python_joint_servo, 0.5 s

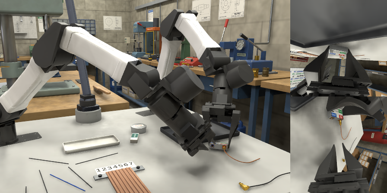R joints 32 50 66 22 69 72, 523 101 51, 35 63 -70, 40 58 72, 21. L joints 7 22 107 22 63 -39, 480 198 15, 37 -50 -79, 80 60 0, 51. Camera 930 -381 308, -80 56 -21, 58 82 -1
right.servo_j([0.552, 0.869, 1.154, 0.388, 1.212, 1.265])
right.gripper.move(0.021)
left.servo_j([0.118, 0.383, 1.876, 0.388, 1.103, -0.688])
left.gripper.move(0.051)

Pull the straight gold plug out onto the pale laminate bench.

right.servo_j([0.623, 0.893, 1.257, 0.106, 1.229, 1.345])
left.servo_j([0.118, 0.383, 1.876, 0.388, 1.103, -0.689])
left.gripper.move(0.041)
